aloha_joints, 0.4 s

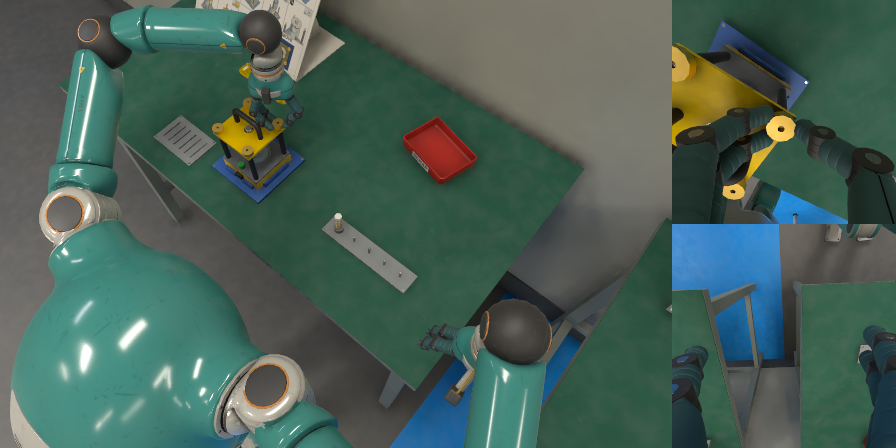R joints 115 127 -55 119 122 -108 -62, 322 -427 203, 1 1 -100, 0 100 1, 126, tips 0 -75 146, 12 74 147, -12 74 147. L joints 137 69 -82 99 -68 96 1, 512 161 152, 0 -1 -100, 50 -87 0, 16, tips 0 17 145, 12 -17 146, -12 -16 146. Torso joints 322. Base. Camera 97 -376 968, 33 31 -89, 65 -76 -2
[2.392, 1.200, -1.436, 1.725, -1.186, 1.670, 0.017, 0.13, 0.000, 0.017, 0.145, 0.012, -0.017, 0.146, -0.012, -0.016, 0.146, 2.007, 2.215, -0.953, 2.082, 2.133, -1.887, -1.074, 1.00, 0.000, -0.075, 0.146, 0.012, 0.074, 0.147, -0.012, 0.074, 0.147, 0.322, 0.000, 0.000, 0.000]

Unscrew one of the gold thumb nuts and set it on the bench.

[2.361, 1.194, -1.387, 1.729, -1.202, 1.698, -0.689, 0.17, 0.000, 0.020, 0.145, 0.012, -0.020, 0.146, -0.012, -0.019, 0.146, 2.007, 2.216, -0.953, 2.081, 2.134, -1.887, -1.074, 1.00, 0.000, -0.075, 0.146, 0.012, 0.074, 0.147, -0.012, 0.074, 0.147, 0.322, 0.000, 0.000, 0.000]
